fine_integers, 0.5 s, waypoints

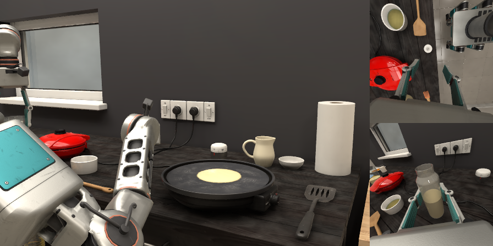R 656 -256 128, 79 56 -26, 58 -81 0, 48. L 461 121 179, 0 0 -100, -95 31 0, 75. Camera -219 -922 355, 85 50 -16, 50 -86 -1
65615,-25648,12818,-21267,-6860,-16373,4849,46065,12136,17896,-18475,25381,19,7489

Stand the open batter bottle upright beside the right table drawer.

65677,-25286,8472,-21309,-6709,-16364,3881,46043,12133,17908,-18491,25380,22,7488
